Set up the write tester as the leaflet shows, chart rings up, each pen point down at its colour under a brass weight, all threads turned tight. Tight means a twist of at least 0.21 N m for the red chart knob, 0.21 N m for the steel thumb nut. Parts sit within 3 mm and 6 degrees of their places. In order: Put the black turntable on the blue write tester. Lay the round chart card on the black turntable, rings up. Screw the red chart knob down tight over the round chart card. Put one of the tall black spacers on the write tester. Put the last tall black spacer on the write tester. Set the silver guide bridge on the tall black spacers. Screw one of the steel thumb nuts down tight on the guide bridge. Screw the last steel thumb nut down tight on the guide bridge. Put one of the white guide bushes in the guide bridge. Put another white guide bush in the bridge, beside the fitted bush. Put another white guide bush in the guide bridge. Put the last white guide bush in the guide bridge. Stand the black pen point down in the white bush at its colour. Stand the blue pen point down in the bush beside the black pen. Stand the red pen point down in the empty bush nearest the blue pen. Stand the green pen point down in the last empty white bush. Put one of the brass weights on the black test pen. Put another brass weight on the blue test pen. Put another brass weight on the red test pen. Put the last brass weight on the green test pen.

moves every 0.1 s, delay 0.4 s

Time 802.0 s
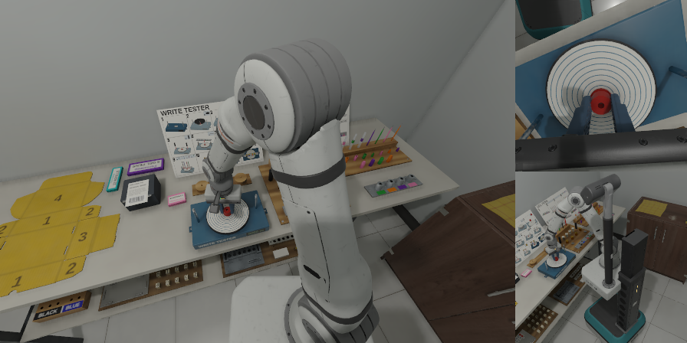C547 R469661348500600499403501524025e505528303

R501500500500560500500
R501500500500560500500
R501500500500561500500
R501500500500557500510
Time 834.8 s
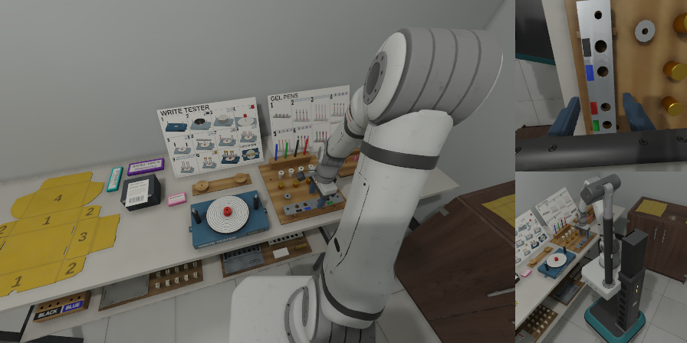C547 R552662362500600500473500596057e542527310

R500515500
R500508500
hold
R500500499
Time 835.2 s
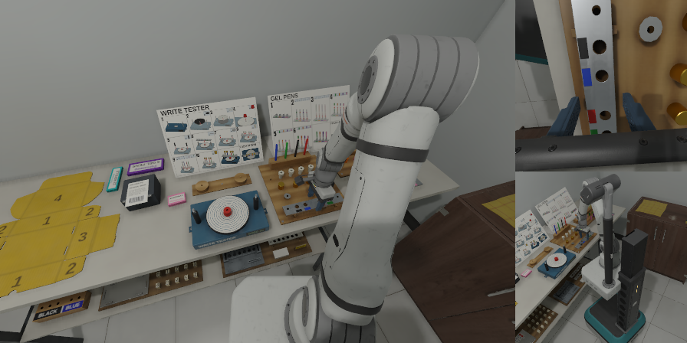C547 R552670363500600500473500596057e543531317

R500500500500500500460
R501500500500500500460
R500500500500500500460
R500500500500500500460
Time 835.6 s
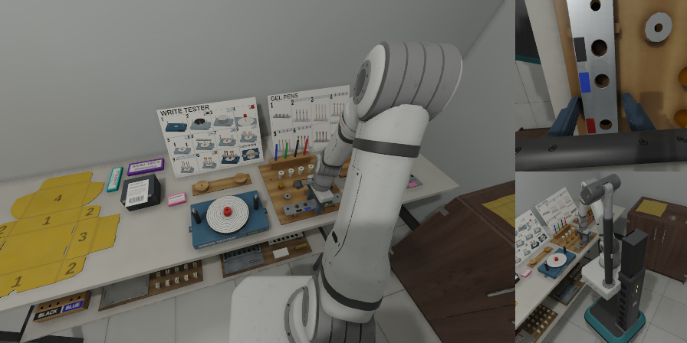C547 R552673362500600500473500596057e544532319

R500500500500500500460
R500500500500500500490
R500500500500500500490
R500500500500500500490
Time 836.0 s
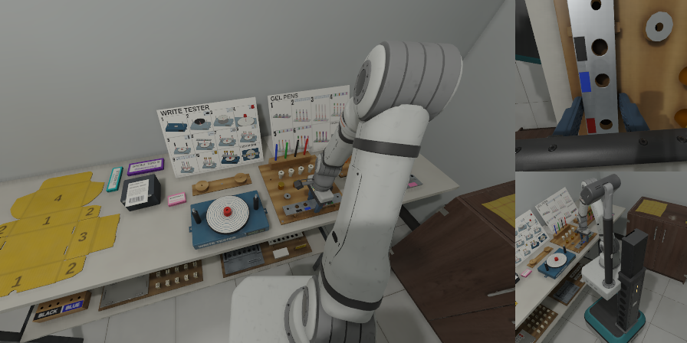C547 R552673362500600500473500596042e544532319

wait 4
R500489500
R499477500
R494461498
R487450497
R478443496
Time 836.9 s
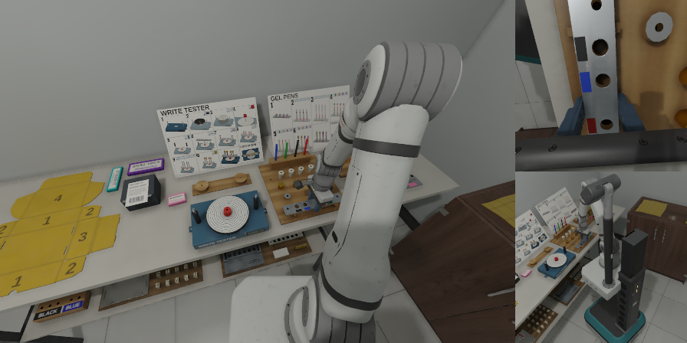C547 R552672362500600499473500596041e543531317

R470445494
R456461491499500500500
R443479489498500500500
R436493489497500500500
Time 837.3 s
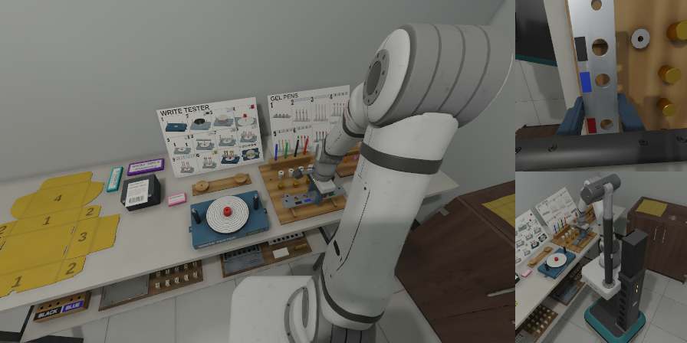C547 R547653362500600500473500596041e538523301

R434498488497500500500
R434501487
R434501487498500501500
R434501488497500501500
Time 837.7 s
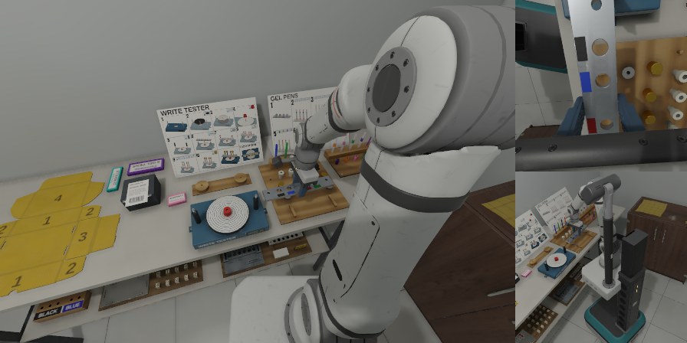C547 R525642357501600498473503596041e532520290

R434501488
R434502488498500500500
R438503489
R452504492
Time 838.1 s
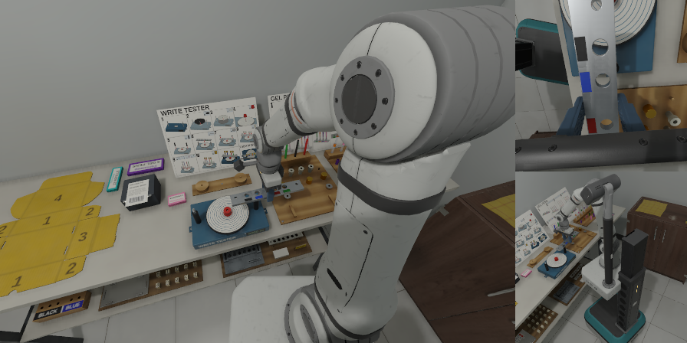C547 R498642352502600494473506596041e524521291

R468504494
R484502497
R494500499
hold
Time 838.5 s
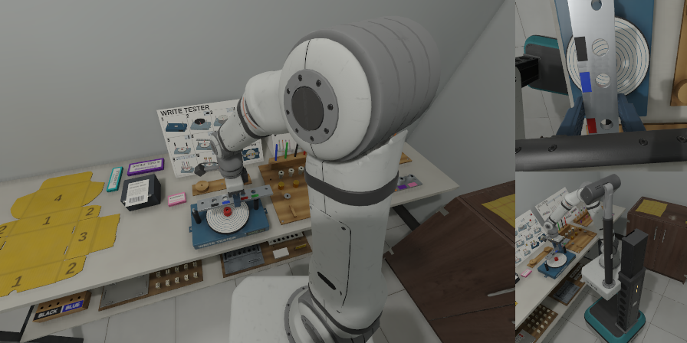C547 R474643348503600493473508596041e514523295

hold
hold
hold
hold
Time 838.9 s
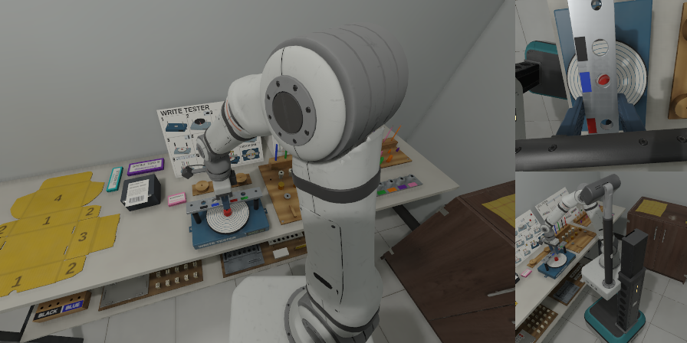C547 R469644347502600493473508596041e512524295

R500503500
R500506501
R500507501
R500506500
R500505499
R500504500
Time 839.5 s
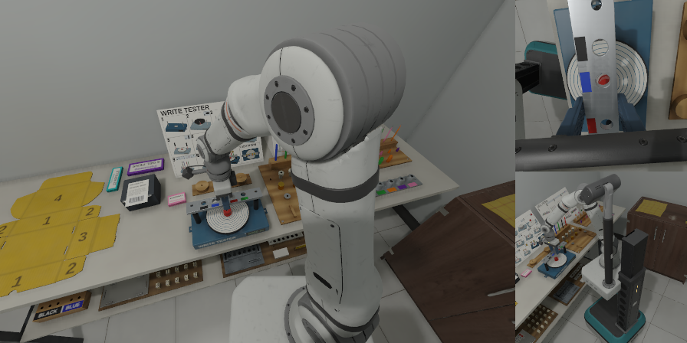C547 R469645347502600493473508596041e511524296

R500502500
hold
hold
R500504500
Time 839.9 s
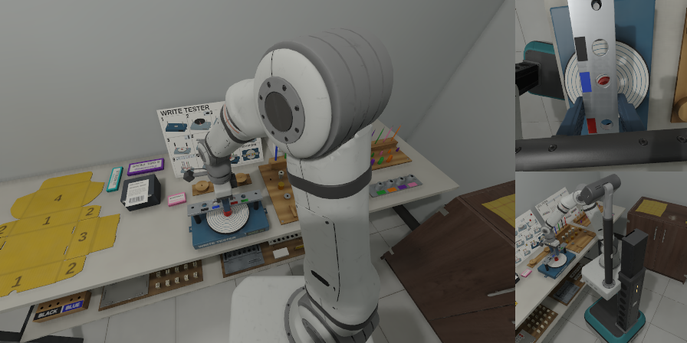C547 R469648347502600493473508596041e510525298

R499507501
R500506501
hold
R501500502
R501500502
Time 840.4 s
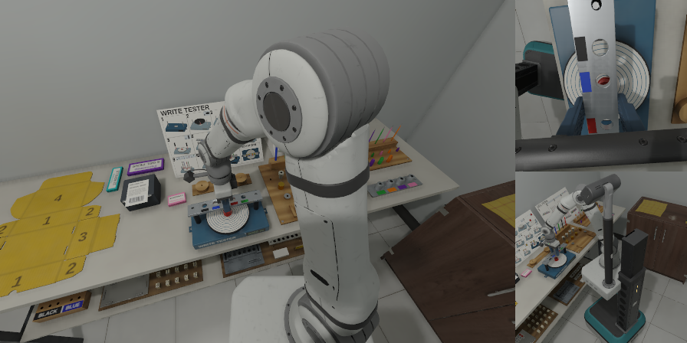C547 R469650347502600493473508596041e509526299

R501501502
R500501502
R500503502504500501500
R500504502507500502500
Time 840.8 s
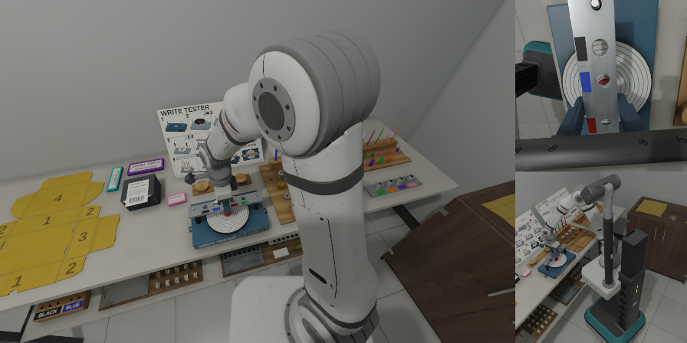C547 R469651347502600492473508596042e509526300

R500504503
R500502503
hold
hold
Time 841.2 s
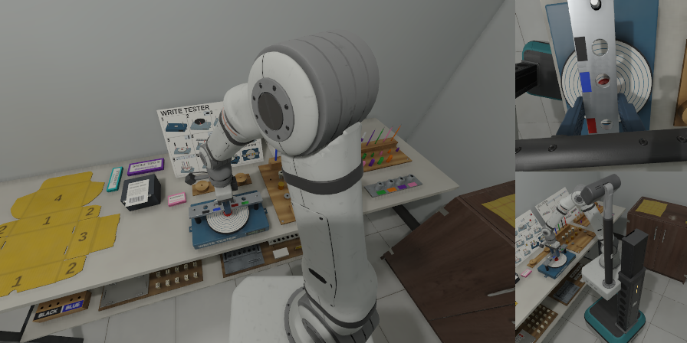C547 R469652347501600496473504596042e509525298

R501501503501500500514
hold
hold
hold
R500499499
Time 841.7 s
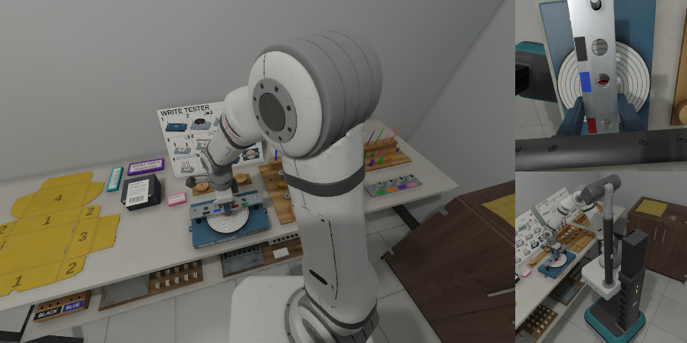C547 R469653348501600498474502596041e509525299

hold
hold
hold
R501490500
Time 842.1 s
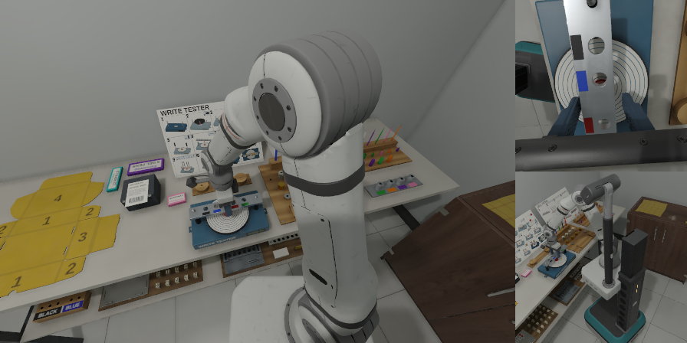C547 R470653348500600499474501596055e509525299

R504480502500498500486
R516475507500487500500
R530476512500473500500
R542482518500463500500
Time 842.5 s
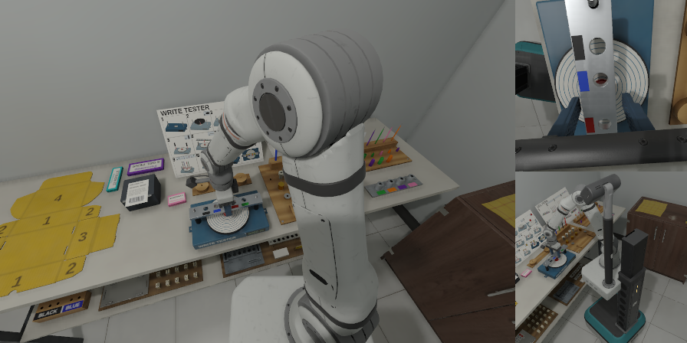C547 R470652348501600499473501596055e510525298

R548489521500457500500
R553495523499453499500
R555499524500451499500
R554508523500449499500
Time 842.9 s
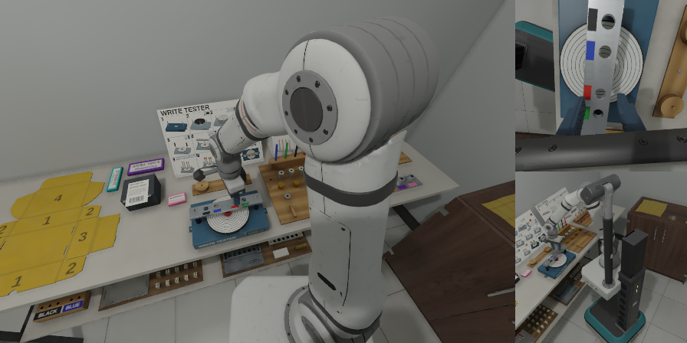C547 R481642353500600499443501582042e518522293

R551518522500449499500
R545530521500449499500
R541538519500450500500
R536541515500454499500
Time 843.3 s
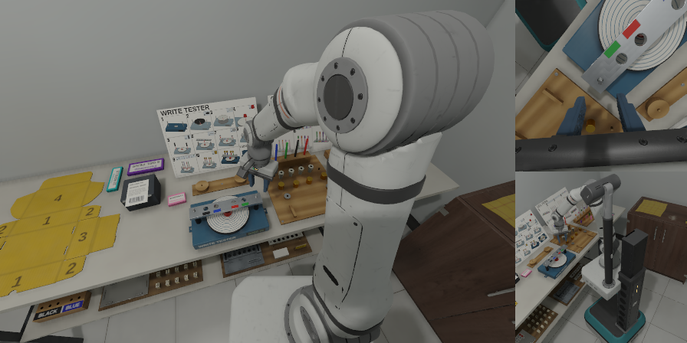C547 R503642362500600499404500527042e525522296

R530539513500459499500
R521530510500469499500
R514519506501480500500
R507509503501490500500
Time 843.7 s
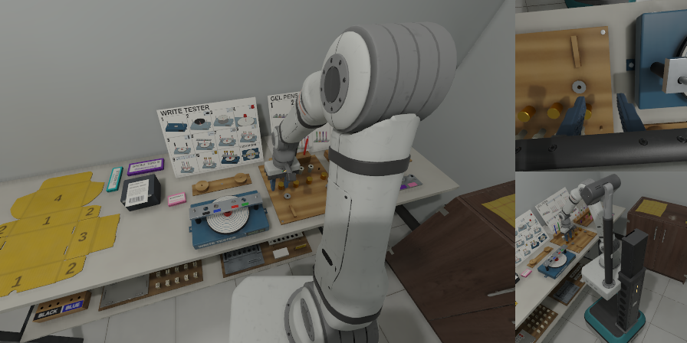C547 R520656370500600499409499458042e528527309

hold
hold
hold
R500504499500505500500
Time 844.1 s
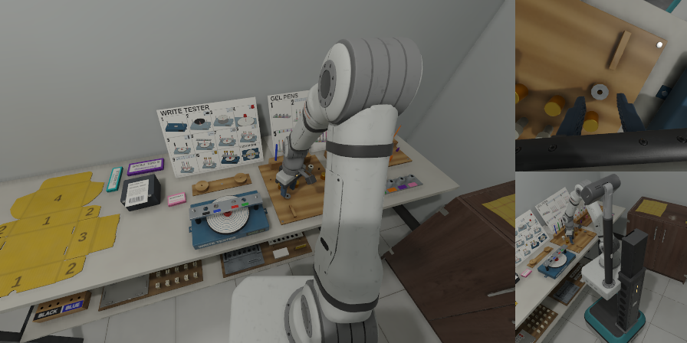C547 R527665373500600499427499431041e531531318

R500509500500509500500
R500514500500510500500
R500516500500508500500
R500516499500505500500
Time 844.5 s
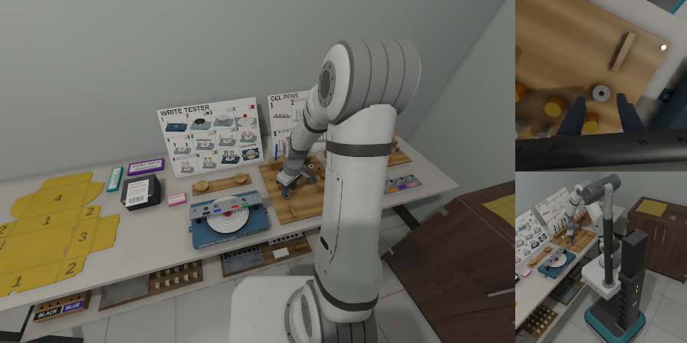C547 R527666373500600499426500433041e531531318

R499514500
R499508500
hold
hold
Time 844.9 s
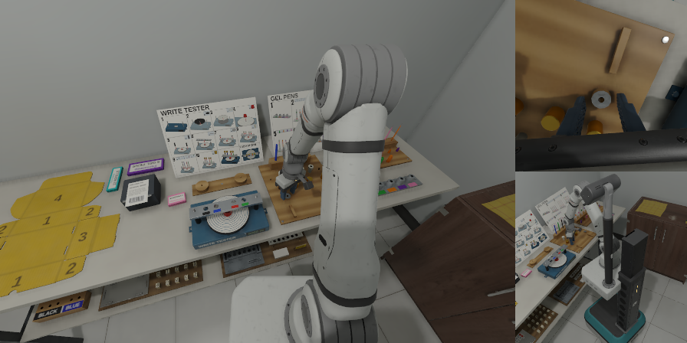C547 R527672373500600499419500442041e530534323

R501500500500500500479
hold
R500500500
hold
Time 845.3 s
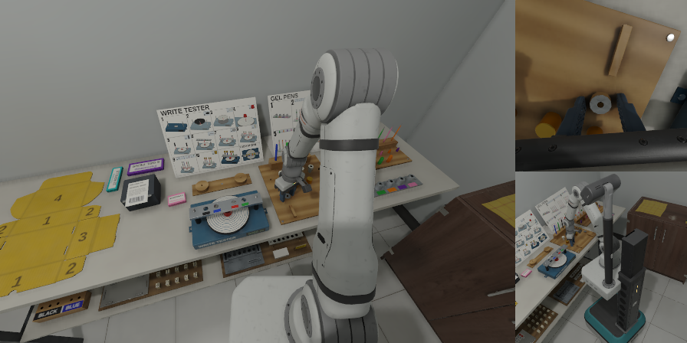C547 R527674373500600499419500442041e530535325

hold
hold
R500500500500500500492
hold
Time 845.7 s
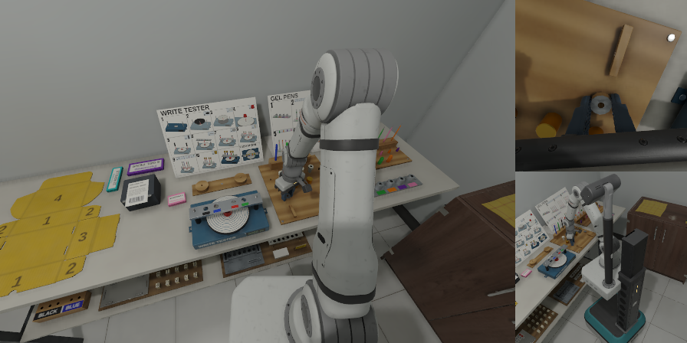C547 R527674373500600499419500442026e530535325

hold
hold
R500499500500500500504
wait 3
R499493498500497500500
R496485497500492500500
R491479493500477500500
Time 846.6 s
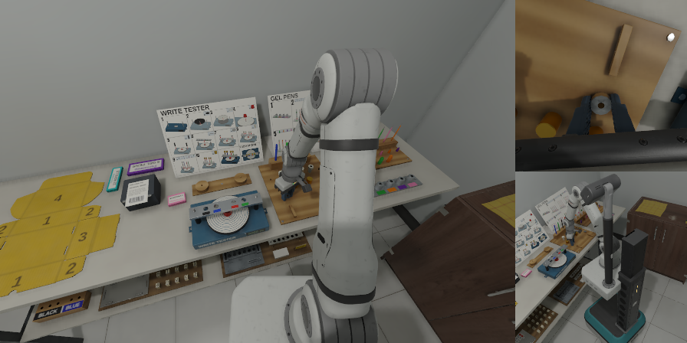C547 R527674373500600499419500442025e530535325

R487477490500462500500
R485475489500453500500
R483474487500451500500
R483473487500450500500
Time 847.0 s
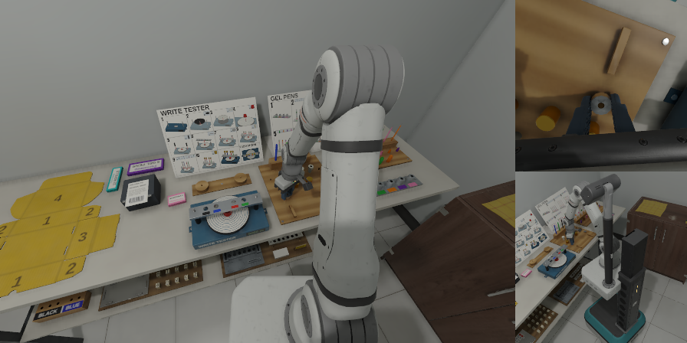C547 R525669372500600499429500430025e529532320

R482473487500450500500
R482473487499450500500
R483474487499450500500
R484478489500450500500
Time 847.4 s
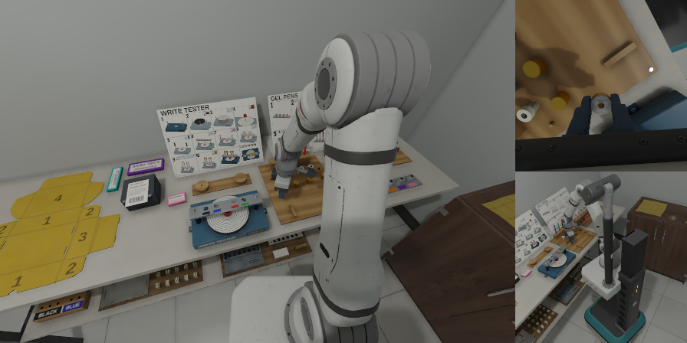C547 R518658367501600500490500400025e527526309

R485482489500450500500
R482485487499451500500
R478486484499452500500
R475489482500453500500
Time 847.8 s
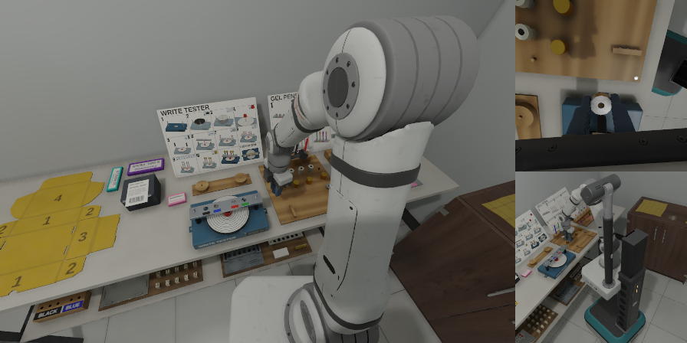C547 R511648362500600500559500419025e526522298

R474493481500455501500
R479497485500464501500
R486499490499476500500
R493500495499488500500
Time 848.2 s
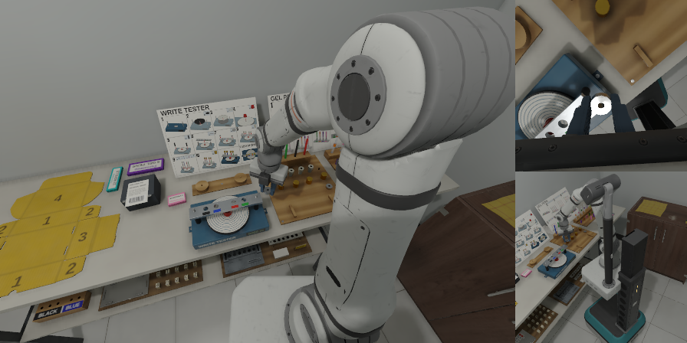C547 R502642355501600500597499476025e526520290

hold
hold
hold
R500500500501500500500
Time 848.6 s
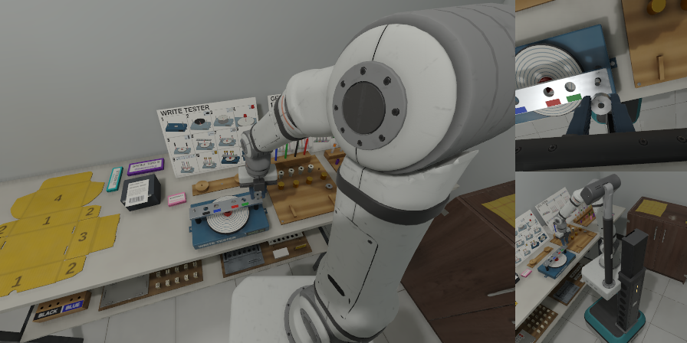C547 R496641350500600499599500514025e525520288

hold
R500499500
hold
hold
hold
